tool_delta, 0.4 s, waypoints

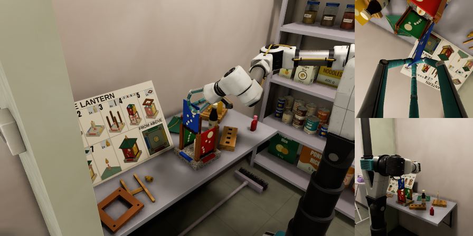R 63 503 970, -47 64 60, -79 0 -62, 0, tips 0 -9 199, 5 3 199, -4 3 199. Base. Camera 808, 0 50 86, 100 -1 0

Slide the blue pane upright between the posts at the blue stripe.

R560500551500500500500t500510497i488493494m512493494 B500500500
